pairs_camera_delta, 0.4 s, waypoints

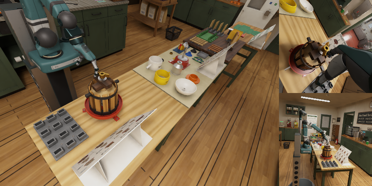R -284 -131 762, -33 69 64, 87 49 -8, 96, tips 15 -12 123, 21 106 124, 4 107 125. Base. Camera 1585, 13 -69 -71

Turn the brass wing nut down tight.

position x=+23 y=-36 z=+32 rotation rx=+7.6 ry=-0.6 rz=+5.3 thumb thumb_x=+0 thumb_y=+0 thumb_z=+0 index index_x=+0 index_y=-1 index_z=+1 middle middle_x=+0 middle_y=+0 middle_z=+0 | base forward=+0 left=+0 turn_left=+0.0
